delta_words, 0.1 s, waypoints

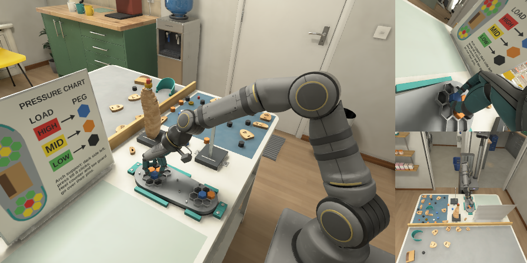R -99 552 541, -1 100 0, -100 -1 -3, 9, tips 13 23 104, 13 53 105, 6 38 53. Base. Camera 596, 4 58 82, 100 -7 0

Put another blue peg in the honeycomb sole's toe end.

R right 0 cw 1 open 5t500497500i500502500m500500500 B500500500
